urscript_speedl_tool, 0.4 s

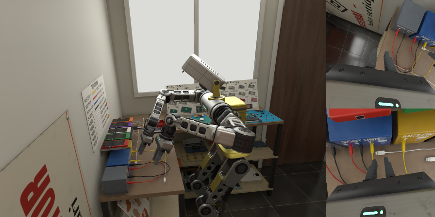R -177 658 1061, -44 89 -10, -23 0 97, 21. L -65 534 779, -42 90 -9, -22 0 97, 21. Base. Camera 740, -2 34 94, 100 6 0

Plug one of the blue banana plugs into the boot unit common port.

speedl(in_tool([-0.118, 0.119, -0.067, 0.32, -0.01, -0.65]), a=5) # right
rq_move(207) # right
speedl(in_tool([0.000, 0.000, 0.000, 0.00, 0.00, 0.00]), a=5) # left
rq_move(207) # left
set_base([0.000, 0.000, 0.000])
